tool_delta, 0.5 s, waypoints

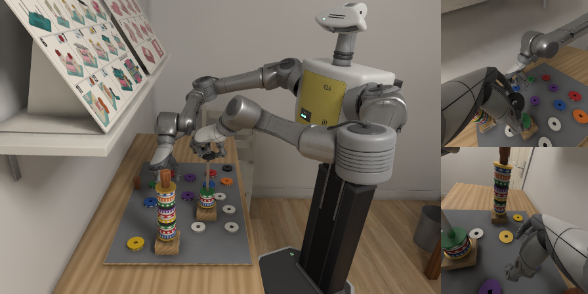R -149 604 918, 32 94 -14, -49 4 -87, 41, tips 13 11 130, 16 91 131, 7 47 80, -11 44 71. L -19 458 880, 7 94 32, 99 -2 -15, 27, tips 15 -20 122, 17 -78 123, 7 -48 68, -11 -46 60. Base. Camera 1569, 2 44 90, 100 -5 0

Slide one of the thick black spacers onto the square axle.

R500500500500500500501t500500500i500500500m500500500r500500500 L477498564500500500485t500491498i501509497m500500500r500501500 B500500500
